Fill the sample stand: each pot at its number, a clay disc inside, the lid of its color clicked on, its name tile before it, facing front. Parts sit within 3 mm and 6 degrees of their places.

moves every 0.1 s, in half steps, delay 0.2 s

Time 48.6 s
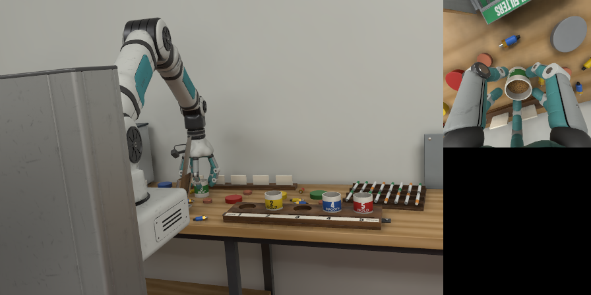C511 R476599612500600500516500599058t500463647i535489647m522530647r478530647l465489647e458486524

Rt500505500i495502500m497496500r503496500l505501500
Rt500505500i495502500m497496500r503496500l505501500
Rt500504499i495502498m496495498r504495498l506502498
Rt500509496i487504494m492488494r508488494l513504494
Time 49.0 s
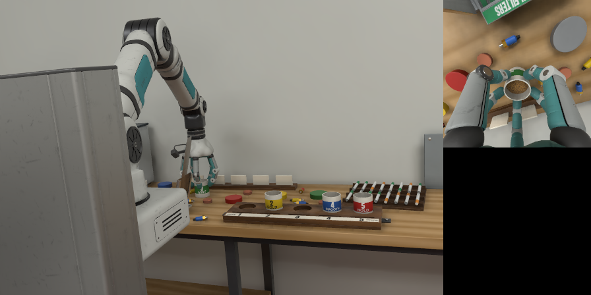C511 R476599612500600500516500599046t500469647i530490647m518525647r482525647l470490647e458486524

Rt500515493i480506490m487482489r513482489l520507490
Rt500514493r512483490
Rt500514493i480507490m487482489r513483489l520507490
Rt500514493
Rr512482489
hold
R501490497
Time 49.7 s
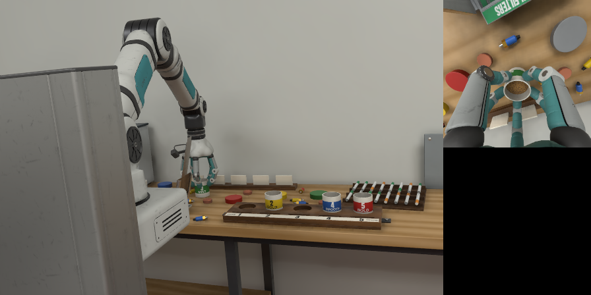C511 R476599612500600500516500599042t500471646i527491646m517523646r483524646l473491646e458486524

R501480497
R502464496
R506448494500502500500
R513434487500504500500
R520430479500506500500
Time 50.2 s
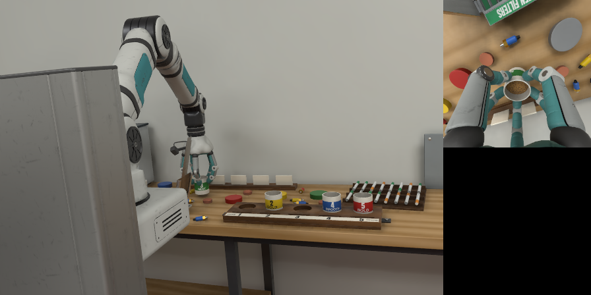C511 R476595612500600500516500599042t500471646i527491646m517523646r483523646l473491646e458484523

R529434471500506500500
R540444462498508501500
R551454453498508501500
R560464445500508500500
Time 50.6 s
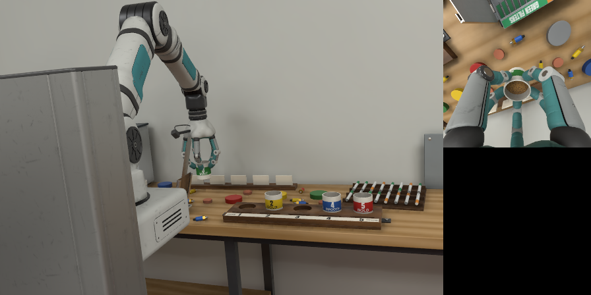C511 R480581608500600500520500598042t500471646i527491646m517523646r483523646l473491646e459477517

R568476435500510500500
R576486428500510500500
R579494426500510500500
R581498425500512500500
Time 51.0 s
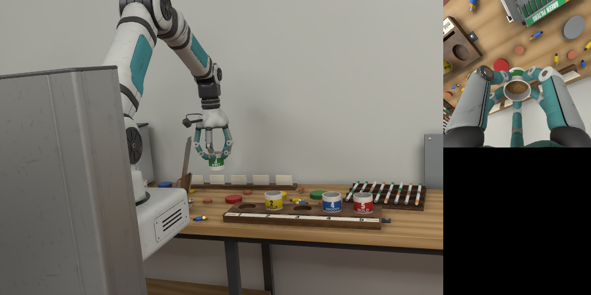C511 R492574597500600500526500597042t500471646i527491646m517523646r483523646l473491646e462470508

R580502423500512500500
R580504423500512500500
R578504424499512498500
R578504424499512498500
